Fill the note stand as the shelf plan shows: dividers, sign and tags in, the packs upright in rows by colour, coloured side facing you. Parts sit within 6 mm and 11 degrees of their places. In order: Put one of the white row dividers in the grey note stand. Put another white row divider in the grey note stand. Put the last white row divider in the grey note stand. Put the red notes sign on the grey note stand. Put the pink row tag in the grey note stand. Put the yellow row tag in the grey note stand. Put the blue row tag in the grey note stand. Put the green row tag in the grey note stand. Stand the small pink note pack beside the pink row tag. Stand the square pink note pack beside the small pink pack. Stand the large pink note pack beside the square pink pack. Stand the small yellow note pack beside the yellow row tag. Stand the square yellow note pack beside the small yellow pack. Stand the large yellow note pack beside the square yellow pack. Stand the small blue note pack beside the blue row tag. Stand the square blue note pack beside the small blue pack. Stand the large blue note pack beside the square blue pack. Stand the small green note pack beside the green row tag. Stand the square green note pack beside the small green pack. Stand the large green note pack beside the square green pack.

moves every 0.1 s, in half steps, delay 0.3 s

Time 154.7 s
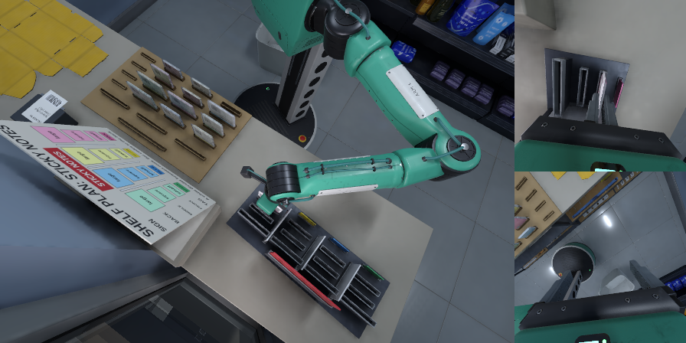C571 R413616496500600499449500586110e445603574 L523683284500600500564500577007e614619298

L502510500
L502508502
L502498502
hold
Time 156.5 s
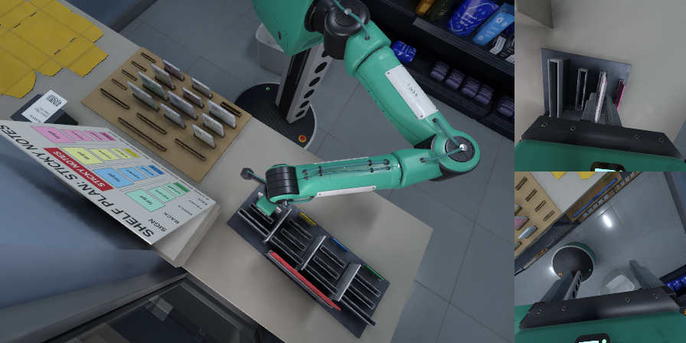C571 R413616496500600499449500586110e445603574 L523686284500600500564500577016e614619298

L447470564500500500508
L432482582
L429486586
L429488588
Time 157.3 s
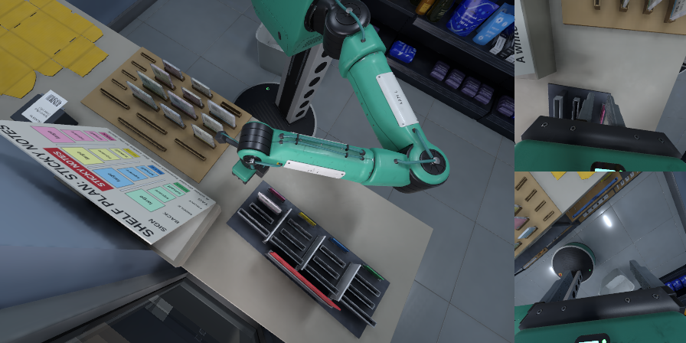C571 R413617496500600499449500586110e445603574 L505674305500600500564500577024e597624291

L427494588500496502500
L429496588500496500500
L429498588500494500500
L427500588
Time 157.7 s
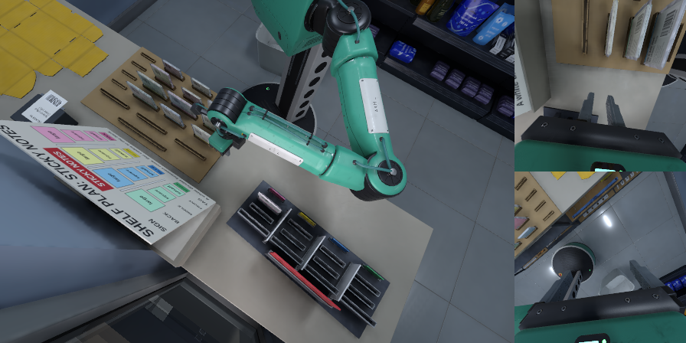C571 R413617497500600499449500586110e445603574 L489672324500600500562500579024e574628287

L427498590502496502500e380510526
L429498588502496500500e384506531
L431498588500496500500e387506539
L429498588500496502500e389508547
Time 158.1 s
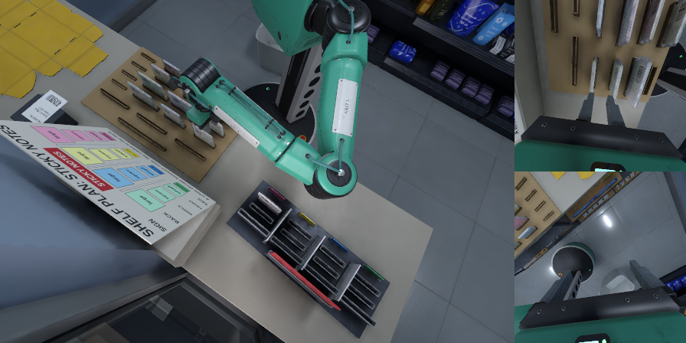C571 R413617497500600499449500586110e445603574 L473672343500600499559500581024e548632289

L427498588e392504555
L429500586e400504558
L429500588e405502564
L429498586e409500570
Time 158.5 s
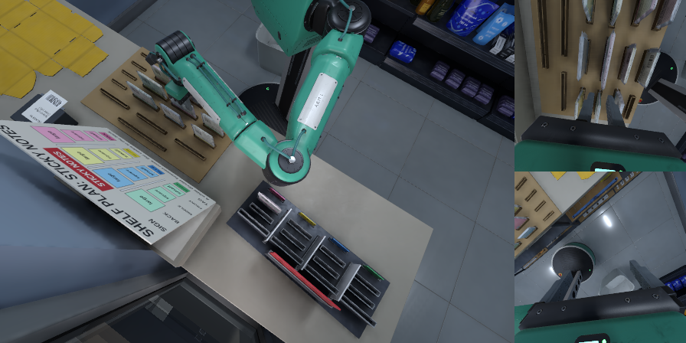C571 R413617497500600499449500586110e445603574 L458671362500600500556500583024e524633298

L429498586e414496573
L434498582
L442498571
L456504554
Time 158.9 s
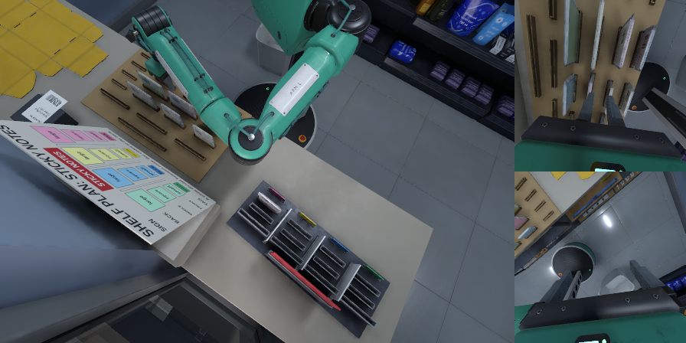C571 R413617497500600499449500586110e445603574 L442672381500600500556500583024e503633312

L473512534
L487512517
L496506504
hold
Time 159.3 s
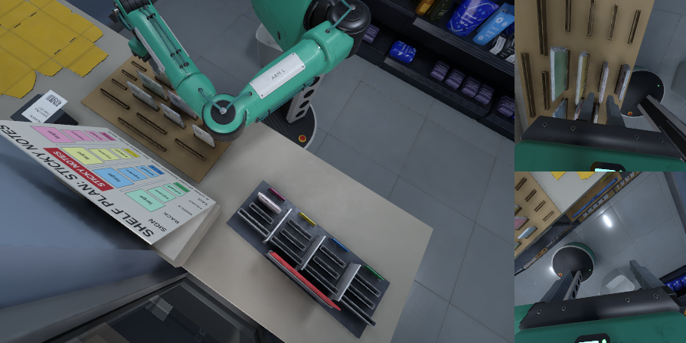C571 R413617497500600499449501586110e445603574 L429672396500600500556500583024e489633326

hold
hold
hold
hold
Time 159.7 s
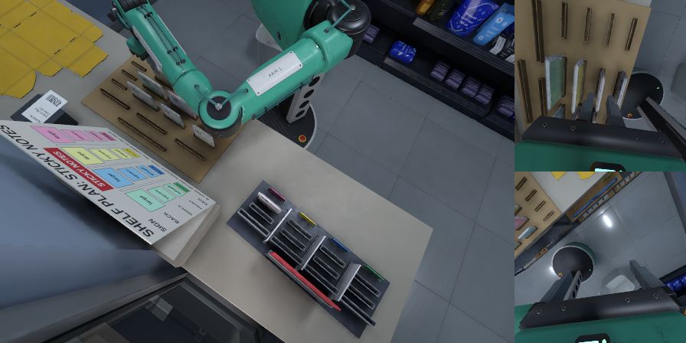C571 R413617497500600499449501586110e445603574 L427674398500600500556500583024e487634328

L504498498
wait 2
L504502500
L502516500
L502530500
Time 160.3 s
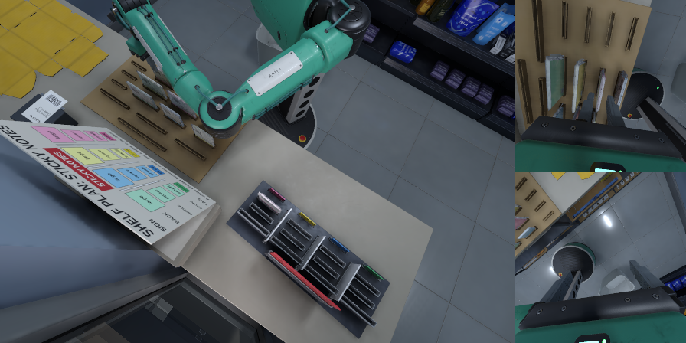C571 R413617497500600499449501586110e445603574 L428674398500600500556500583024e488634328

L502534500
L502528498
L502516500
hold
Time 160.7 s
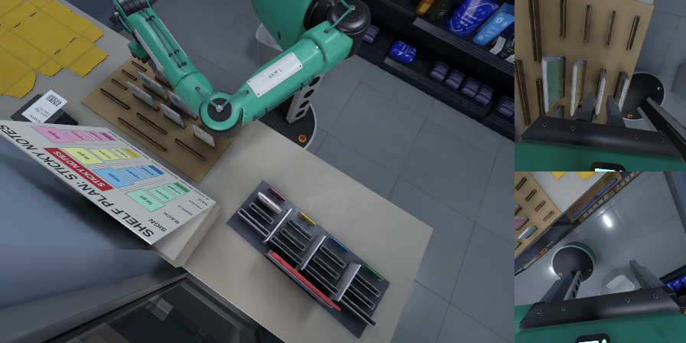C571 R413617497500600499449501586110e445603574 L428677398500600500556500583024e488636328

hold
L504498498500500500476
hold
hold
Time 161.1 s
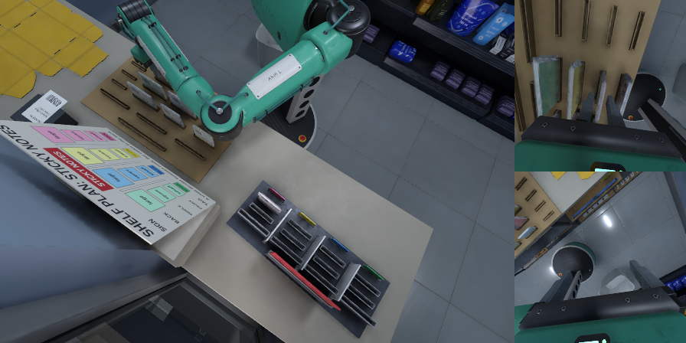C571 R413617497500600499449501586110e445603574 L427681398500600500556500583024e488638328

hold
hold
hold
L502482500
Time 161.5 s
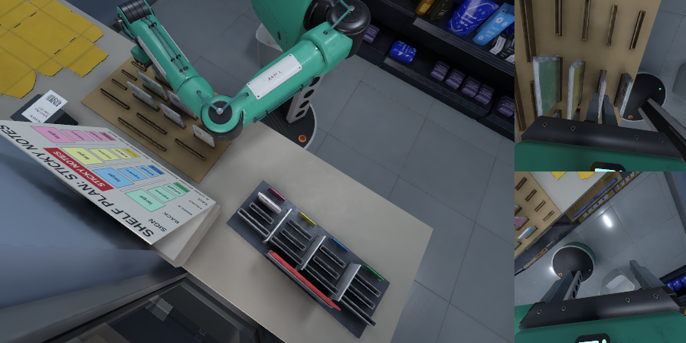C571 R413617497500600499449501586110e445603574 L428681398500600500556500583007e489638328

L502464500
L504444498
L509430491e498462494
L520416476e508436477
L531412459e521420462
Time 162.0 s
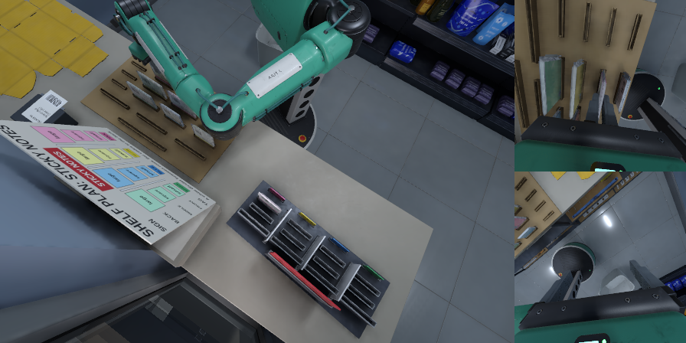C571 R413617497500600499449501586110e445603574 L427677398500600500556500583007e488636328

L538426451e534428453
Re500496500 L542450446e542442452
L551470432e558460443
L562488419
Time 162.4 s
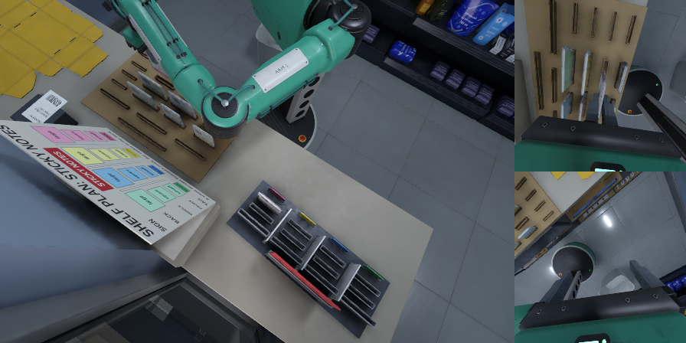C571 R413617497500600499449501586110e445603574 L432660392499600500556501583007e490624323

L567496410
L569498410500502498500
L569500410500504498500
L567498410500504500500e594506446
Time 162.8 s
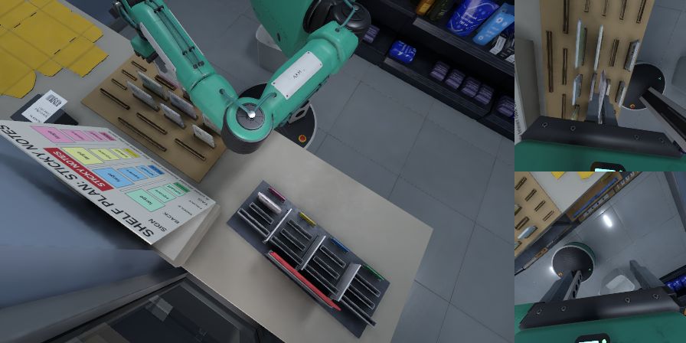C571 R413617497500600499449501586110e445604574 L443655377500600500556500583007e503616311

L567498410500504500500e598498452
L569498412500504500500
L569500410500504500500
L567498410500504498500
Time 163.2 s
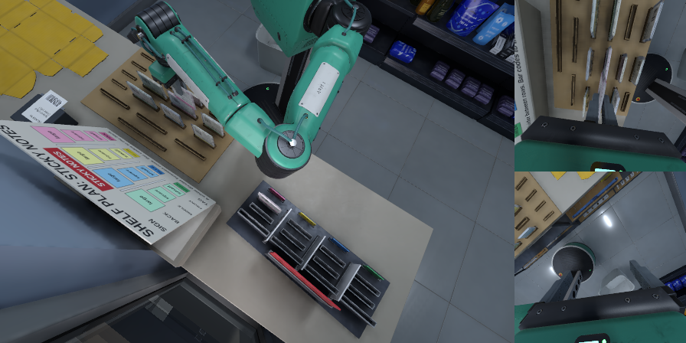C571 R413616497500600499449501586110e445604574 L456655358500600500558500581007e522618297

L569500410498504498500
L567498412498504500500
L567498412500504500500
L567498410500504500500e602496494
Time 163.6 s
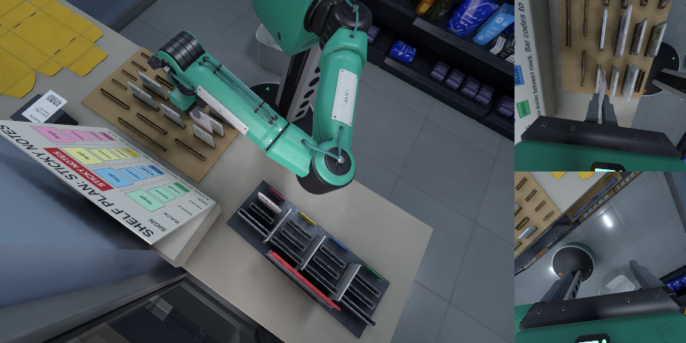C571 R413617497500600499449501586110e445603574 L470655339500600501561499579007e544618289

L569500410500504500500
L567502412
L567506412498502500500
L567508412
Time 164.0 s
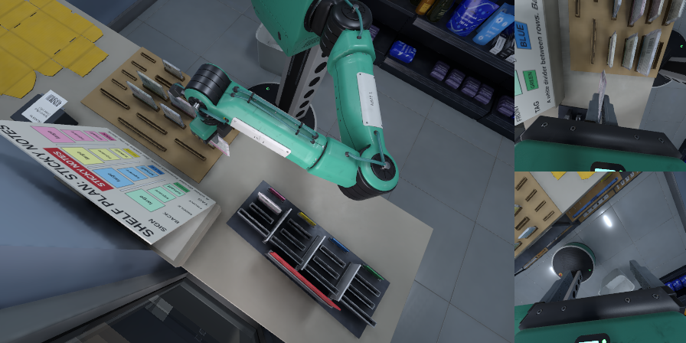C571 R413616497500600499449501586110e445603574 L484655320500600500563500577007e567619287

L565508412
L567510412
L565514414
L564522419
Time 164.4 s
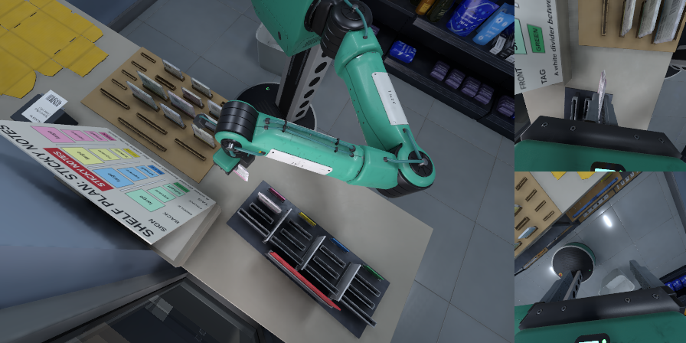C571 R413617497500600499449501586110e445603574 L498657301500600500564500576007e587619289

L553536430
L544548444
L529548464
L516540481
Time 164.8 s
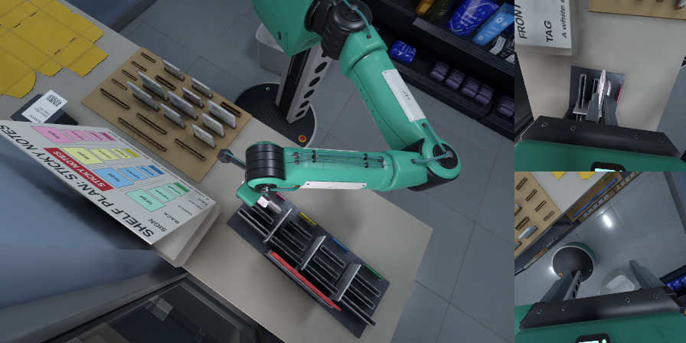C571 R413616496500600499449501586110e445603574 L511661283499600500564500577007e602619293

L507522493
hold
hold
hold
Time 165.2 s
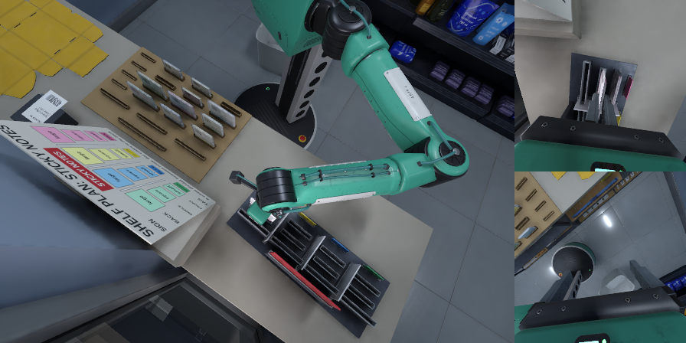C571 R413616496500600499449500586110e445603574 L516671276500600500564500576007e608620295

hold
L500498502
L498498504
hold
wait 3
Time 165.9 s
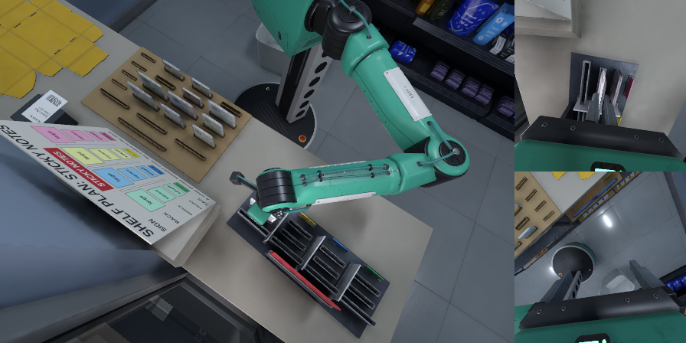C571 R413616496500600499449500586110e445603574 L516671276500600500564500577007e608620295

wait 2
L502500502
L504504502
L504506502
L502508502
L500510502
L502510502
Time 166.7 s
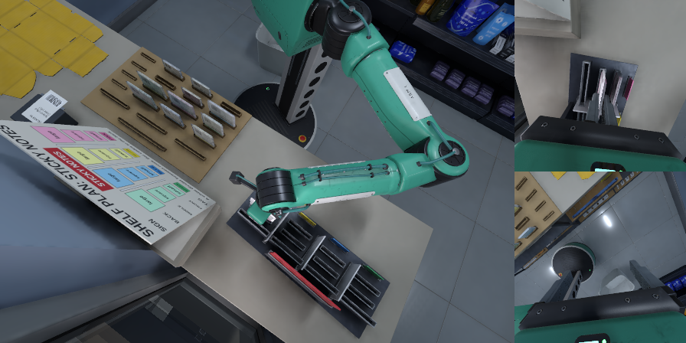C571 R413616496500600499449500586110e445603574 L516671276500600500564500577007e608620295

L502510502
L502510500
L500510500
L500510502
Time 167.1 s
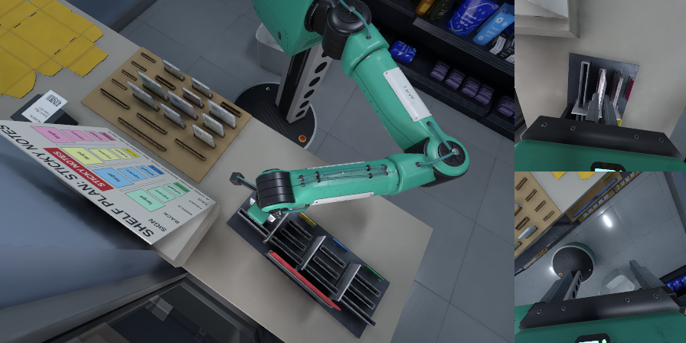C571 R413616496500600499449500586110e445603574 L516674276500600500564500577007e608620295

L502510502
L502510502
L502510502
L502508502
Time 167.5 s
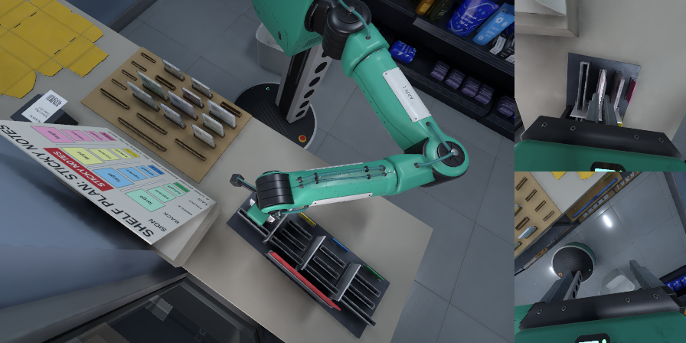C571 R413616496500600499449500586110e445603574 L516676276500600500564500577007e608620295

L502498502
hold
hold
hold
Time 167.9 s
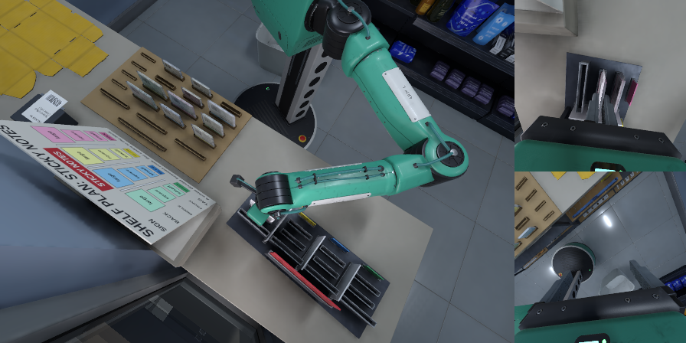C571 R413616497500600499449500586110e445603574 L516678276500600500564500577007e608620295

hold
hold
L500498500500500500514
L500498500500500500509
hold
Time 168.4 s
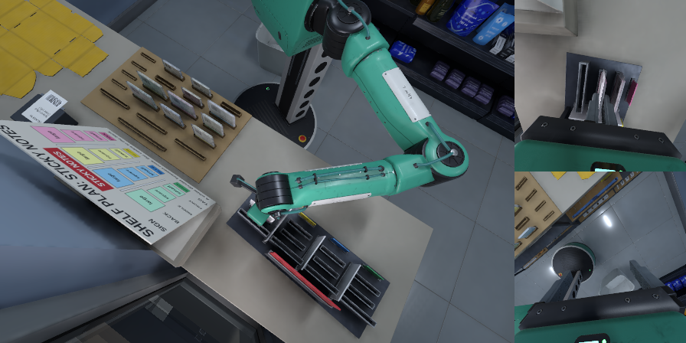C571 R413616496500600499449500586110e445603574 L516678276500600500564500577007e608620295

L502488502
L502474502
L497462508
L489454517
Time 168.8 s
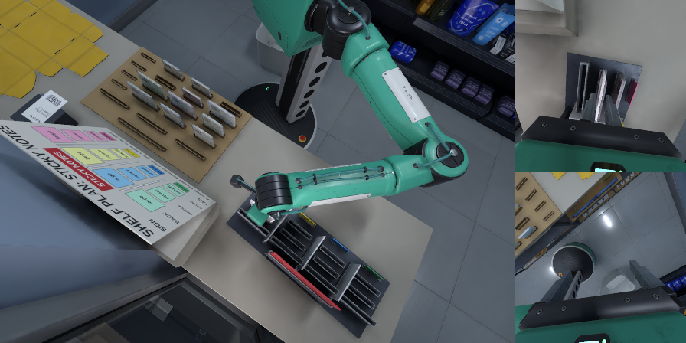C571 R413616496500600499449500586110e445603574 L516678276500600500564500577016e608620295

L473462538
L455478562500500500508
L442490579
L439496585
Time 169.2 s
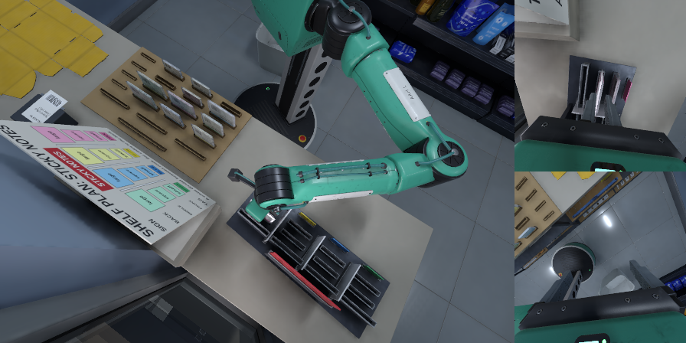C571 R413616496500600499449500586110e445603574 L515670278500600500564501577016e607620295

L439500587502498500500
L437502587502496500500e422512480
L437502585500494500500e414510483
L437502587500494500500e411510485
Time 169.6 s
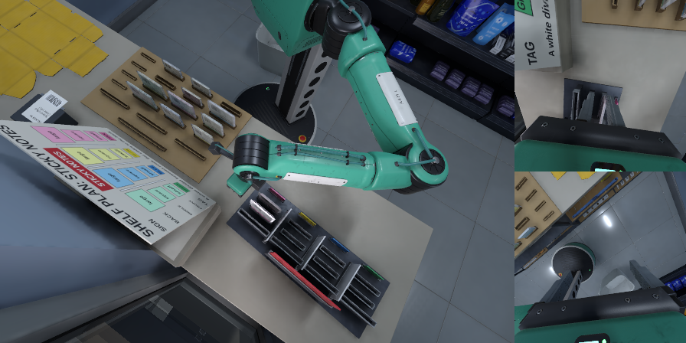C571 R413617496500600499449500586110e445603574 L502668295500600500564500577024e597622291

L437502587500494500500e405514490
L437502587500494500500e399514494
L437502587502494502500e398510500
L439504587502494502500e400508504
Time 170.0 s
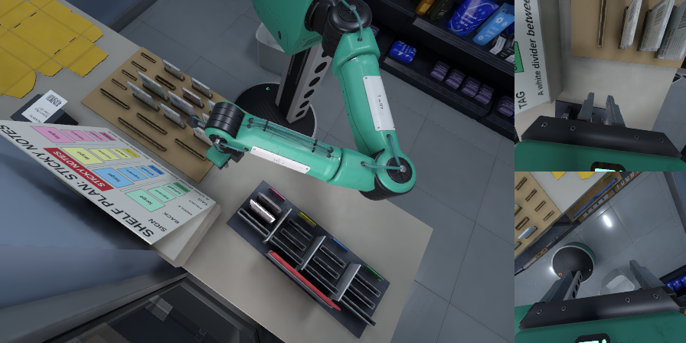C571 R413617497500600499449500586110e445603574 L489669313500600500561500579024e580624288

L437502585e395508511
L437502585500496500500e393514517
L439502585e393510523
L439502587
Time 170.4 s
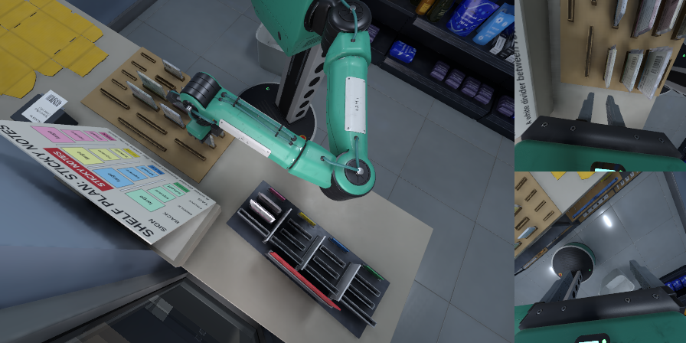C571 R413617497500600499449500586110e445603574 L475670332500600500557500582024e559627287

L437502585
L437502585
L444504579
L453502568
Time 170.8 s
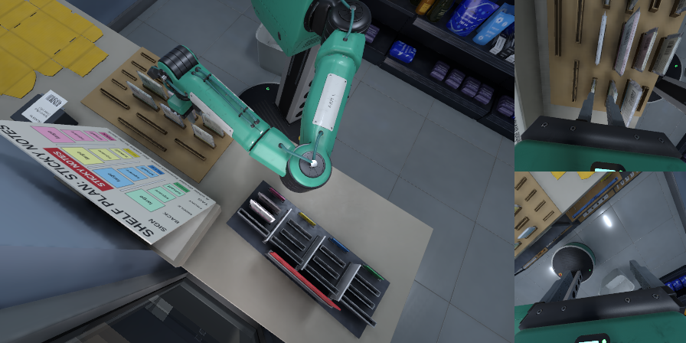C571 R413617497500600499449500586110e445603574 L461671350501600500556500583024e536629292

L466506549
L478514530
L491514515
hold
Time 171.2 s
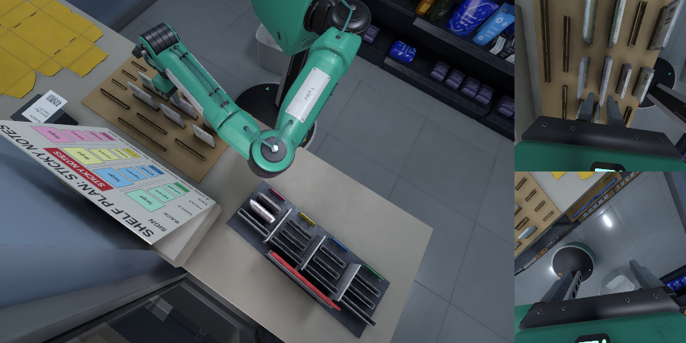C571 R413617497500600499449501586110e445603574 L450672366501600500556500583024e517630301

hold
hold
hold
hold
hold
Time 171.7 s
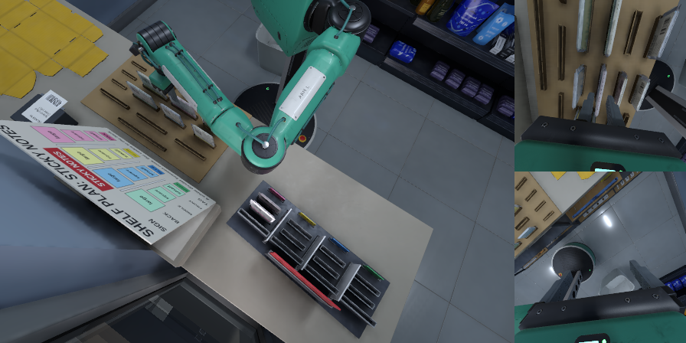C571 R413617497500600499449501586110e445603574 L447674369500600500556500583024e513632304

L506500496500498500500
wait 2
L502498500
hold
L502502500
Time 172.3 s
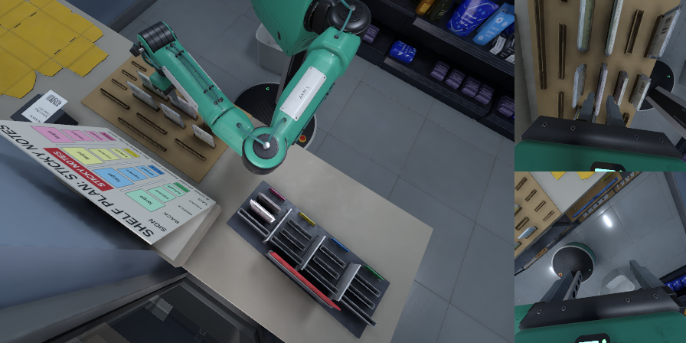C571 R413617497500600499449501586110e445603574 L448674369500600500555500583024e513632303

L502518502500502500500
L502532504
L502532504
L502524502500500502500
L504512500
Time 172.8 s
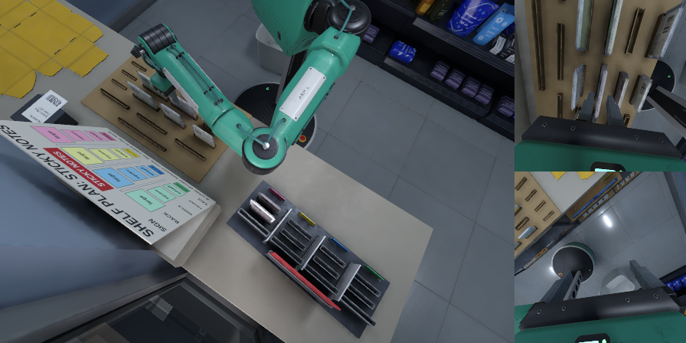C571 R413617497500600499449501586110e445603574 L448677369501600500556500583024e513633304

hold
hold
L502498500500500500476
hold
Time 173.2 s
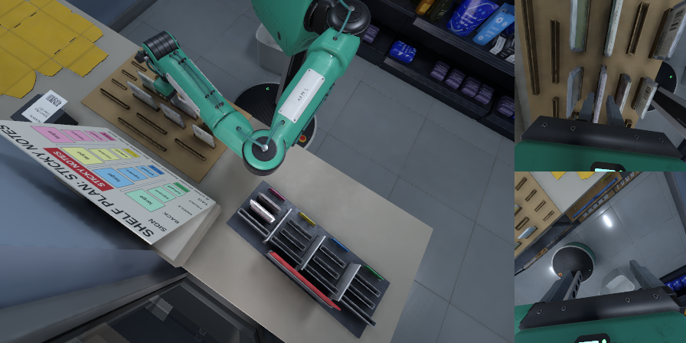C571 R413617497500600499449501586110e445603574 L448681369500600500556500583024e514636304

hold
hold
hold
hold
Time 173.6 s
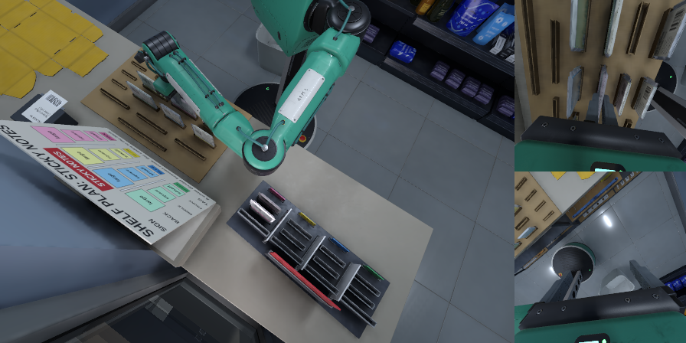C571 R413617497500600499449501586110e445603574 L448681369500600500556500583007e514636304

L502484498
L502466498e496476498
L502446500
L504432500
L504418498
L507414489e502442494
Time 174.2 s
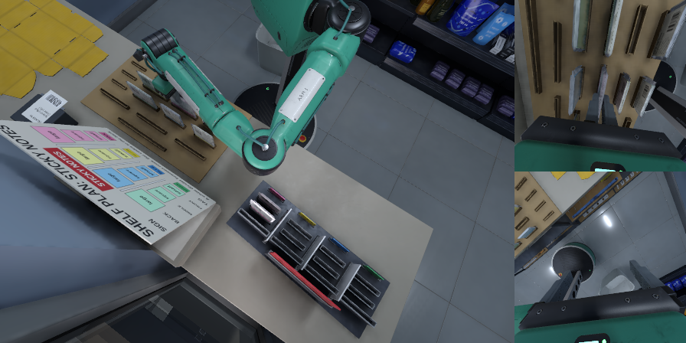C571 R413617497500600499449501586110e445603574 L447678369500600500556500583007e513633304

L521426466e528432478
L537446441e554452468
L554468421e579482458
L561484413e587498459
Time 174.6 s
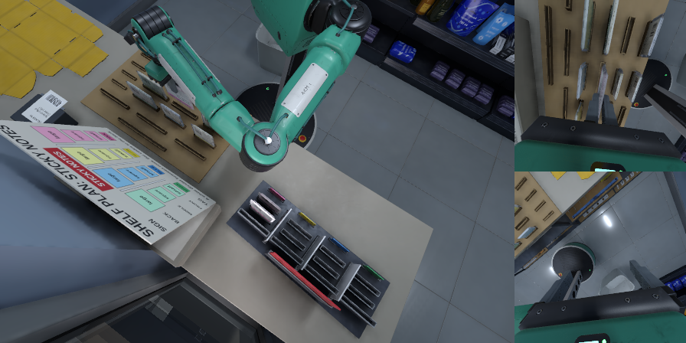C571 R413617497500600499449501586110e445603574 L448662368500600500556500583007e513624303

L565492410500502500500e597502460
L569494412500504500500
L571494416500504500500
L574494418500504500500
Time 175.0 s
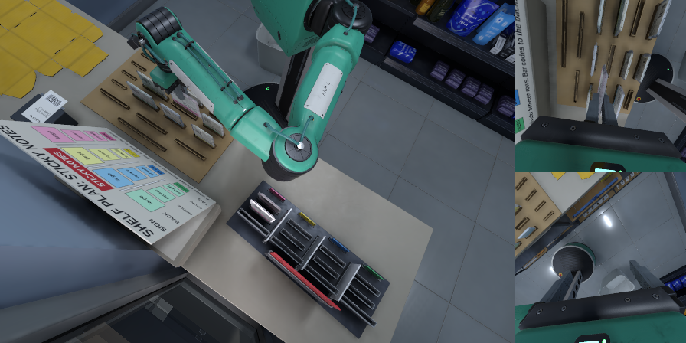C571 R413617497500600499449501586110e445603574 L458654353500600500556500583007e528618295

L576494418500506498500
L575494416500506498500
L573494416498506500500
L571494416498506500500e600496500
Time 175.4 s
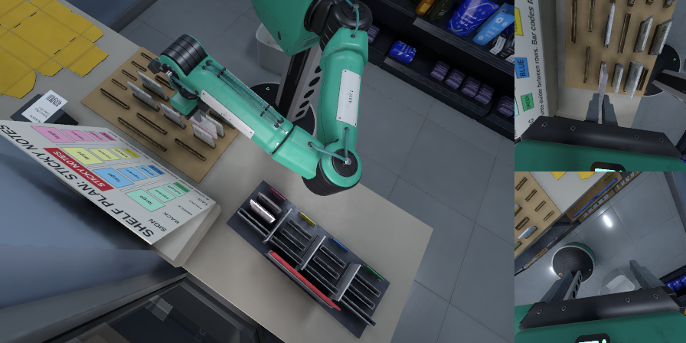C571 R413617497500600499449501586110e445603574 L472653335499600500559500581007e551619288

L569496416e593494507
L565496412500504500500e587496511
L563498409
L559496407500502500500
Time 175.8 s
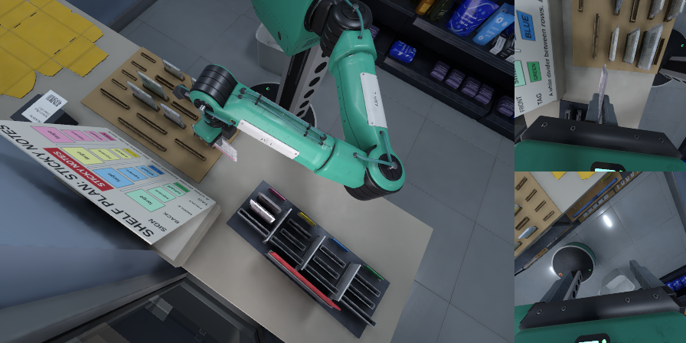C571 R413616497500600499449501586110e445603574 L487653317500600500562500578007e573619287

L553498405
L546498404
L538500403
L530504405
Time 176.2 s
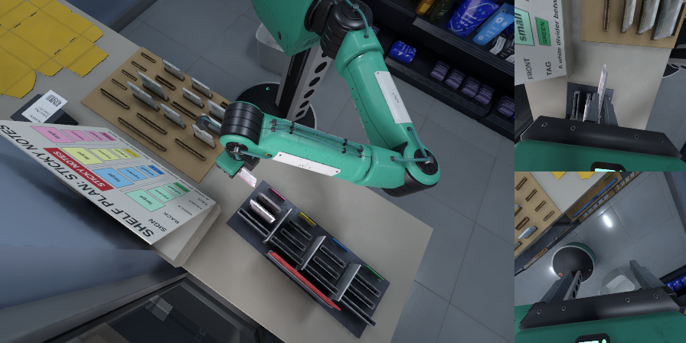C571 R413617497500600499449501586110e445603574 L500652298500600501564500577007e591618290

L520518420
L513530441
L507536465
L505536486498502500500
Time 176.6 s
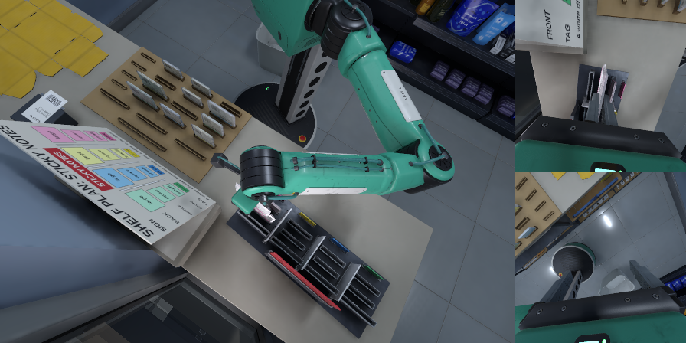C571 R413616496500600499449500586110e445603574 L508653277500600501564499577007e598619292

L502522498
L500506502498500500500
hold
hold
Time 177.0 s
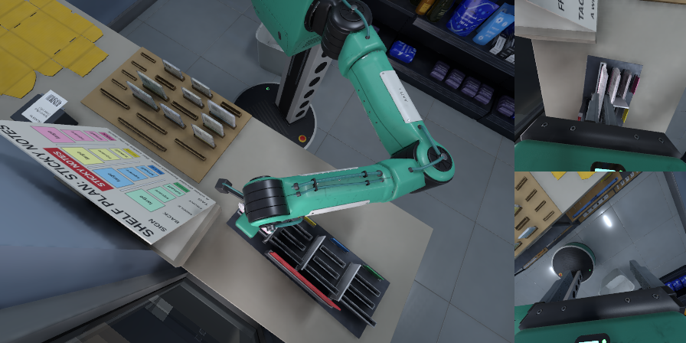C571 R413616496500600499449500586110e445603574 L510660268500600501565499576007e599620292

hold
hold
hold
L500496504
hold
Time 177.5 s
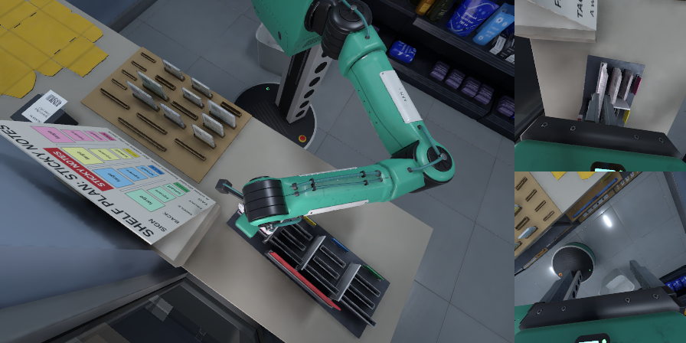C571 R413616496500600499449500586110e445603574 L510661268500600500565500576007e599620292

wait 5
L502500502
L502504502
L502508500
L502510500
L502510502
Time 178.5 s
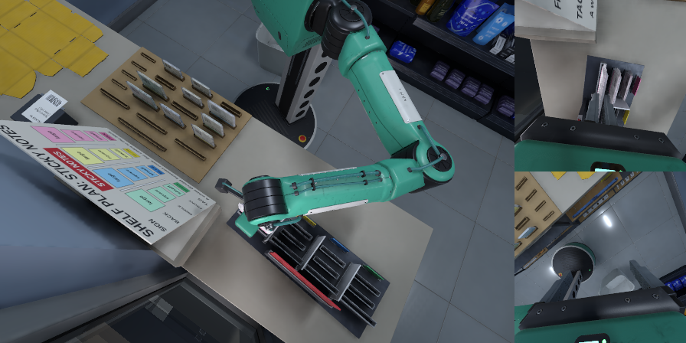C571 R413616496500600499449500586110e445603574 L510661269500600500565500576007e599620292

L502510502
L500510502
L500510502
L502508502
